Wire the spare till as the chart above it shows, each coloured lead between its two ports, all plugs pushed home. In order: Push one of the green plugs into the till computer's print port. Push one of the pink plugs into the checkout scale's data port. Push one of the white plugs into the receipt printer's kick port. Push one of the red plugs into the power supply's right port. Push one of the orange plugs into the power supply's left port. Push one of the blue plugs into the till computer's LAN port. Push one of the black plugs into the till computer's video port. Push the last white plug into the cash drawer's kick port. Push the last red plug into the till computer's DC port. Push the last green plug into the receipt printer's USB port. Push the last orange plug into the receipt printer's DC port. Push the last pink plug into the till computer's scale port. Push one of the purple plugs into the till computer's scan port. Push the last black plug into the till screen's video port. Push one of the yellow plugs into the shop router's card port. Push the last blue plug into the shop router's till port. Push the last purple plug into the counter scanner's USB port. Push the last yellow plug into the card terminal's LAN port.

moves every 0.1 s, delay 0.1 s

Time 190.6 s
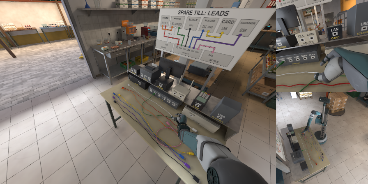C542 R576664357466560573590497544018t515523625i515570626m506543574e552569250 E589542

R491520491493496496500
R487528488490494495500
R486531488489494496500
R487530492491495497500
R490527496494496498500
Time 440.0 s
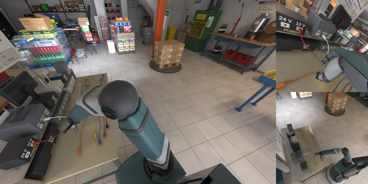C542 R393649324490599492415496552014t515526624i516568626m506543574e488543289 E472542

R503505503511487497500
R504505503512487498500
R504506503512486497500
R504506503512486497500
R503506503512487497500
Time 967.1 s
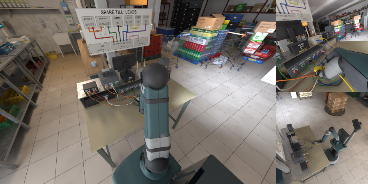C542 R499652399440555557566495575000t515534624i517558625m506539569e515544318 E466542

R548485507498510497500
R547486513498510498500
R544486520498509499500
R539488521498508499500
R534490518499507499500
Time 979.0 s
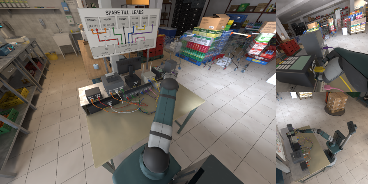C542 R577643477466555576592504539016t515525624i515569626m506543574e543579348 E466542

R508491484499501499500
R507491485
R506492488500501499500
R504495493
hold
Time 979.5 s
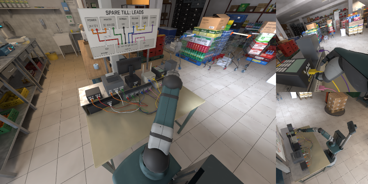C542 R580638470468556576593502537016t515525625i515569626m506543574e544571343 E466542

hold
hold
hold
R506499488500502500500
R512497476500503500500
R518494466500504500500
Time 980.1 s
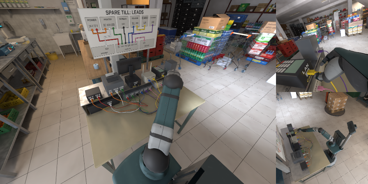C542 R582638467469556577593502536016t515525625i515569626m506543574e544569341 E466542

R521494460500505500500
R524494457500506500500
R522492457499506500500
R507490463494502499500
R491489471490497497500
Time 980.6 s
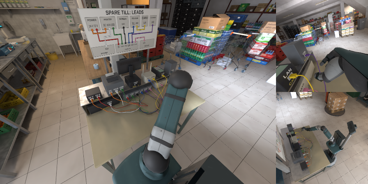C542 R593634447476556579596502527016t515525625i515569626m506543574e545558330 E466542

R476490484487492496500
R468492494486489496500
R464495499486488496500
R462495501487488496500
R461495502487487496500
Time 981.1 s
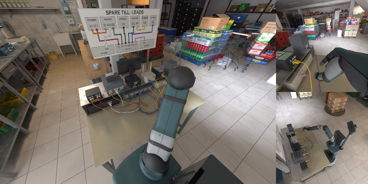C542 R581631438471573562592503539016t515525625i515569626m506543574e539549322 E466542

R462495503487487496500
R463496503488487497500
R465496503489488497500
R470497502491489498500
R476497502493491498500
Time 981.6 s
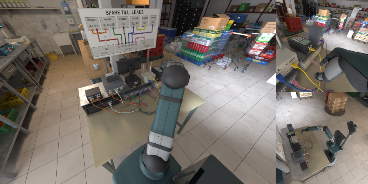C542 R562629438465586536581508558016t515525625i515569626m506543574e534548322 E466542

R486498501496495499500
hold
R498500500
hold
hold
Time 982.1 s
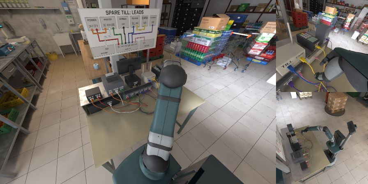C542 R555628438464589528576511564016t515525625i515569626m506543574e532548322 E466542

hold
hold
R488500494499500502500
R474500486499501504500
R463500480498501505500
R456500477498501506500
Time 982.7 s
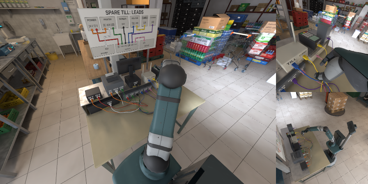C542 R550628435461588527576513564016t515525625i515569626m506543574e530546320 E466542

R453501476497501507500
R451501476497501507500
R451500476496501507500
R450501475496501507500
R450501475496501507500
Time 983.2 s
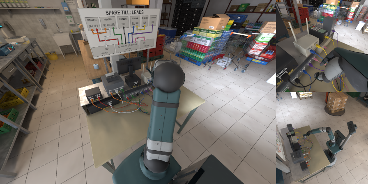C542 R526629422451584524575525561016t515525625i515569626m506543574e523540310 E466542

R450500475496501507500
R449500476496501507500
R449501476495501507500
R449501475495501507500
R449500475495501507500
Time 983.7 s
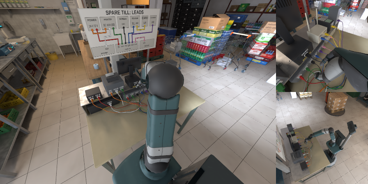C542 R500629409441578520572539558016t515525625i515569626m506543574e518537301 E466542

R449500475494501507500
R449500475494501506500
R448501475494501506500
R449501475494501506500
R453500477495501505500
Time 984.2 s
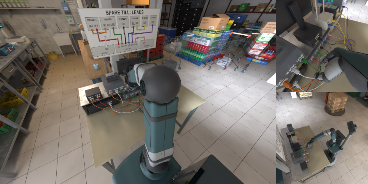C542 R474629396433573514568553551016t515525625i515569626m506543574e514536296 E466542

R458500479495501504500
R466500483496501503500
R474500488497501502500
R485500493
hold
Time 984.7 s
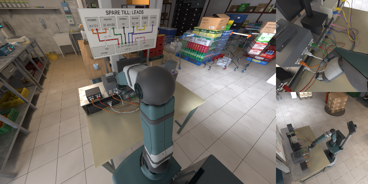C542 R455629386428569510565561545016t515525625i515569626m506543574e510536294 E466542

R498499499500500500500
hold
hold
hold
hold
R504494490t500488500i500511500
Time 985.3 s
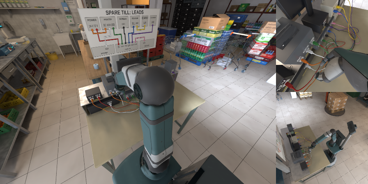C542 R454629386428569510565561545016t515525625i515569626m506543574e510536294 E466542

R508487480500499500500t500478500i500522500
R512483474i500520500
R512483474
R509485479
R507489483499499499500
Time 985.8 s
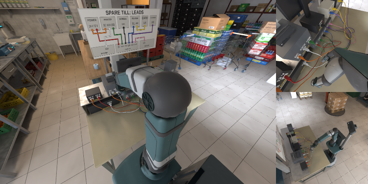C542 R458623376428569510565561546047t515505625i515590626m506543574e516534283 E466542

R504494490
hold
R499500501500500500500
hold
hold
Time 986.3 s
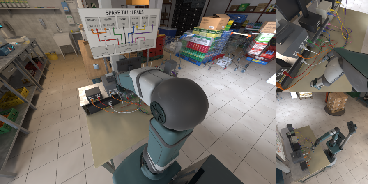C542 R460620371428569509565561546049t515503625i515591626m506543574e519534278 E466542

hold
R500500500
hold
hold
hold
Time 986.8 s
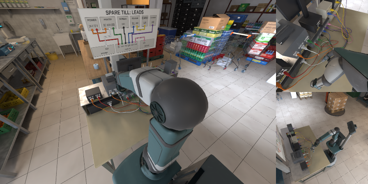C542 R460620371428569509564561546049t515503625i515591626m506543574e519534278 E466542

hold
hold
hold
hold
hold
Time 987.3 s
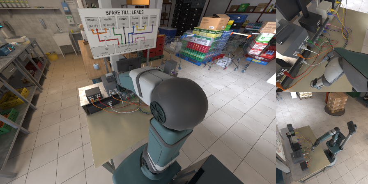C542 R460620371428569509564561546049t515503625i515591626m506543574e519534278 E466542

done
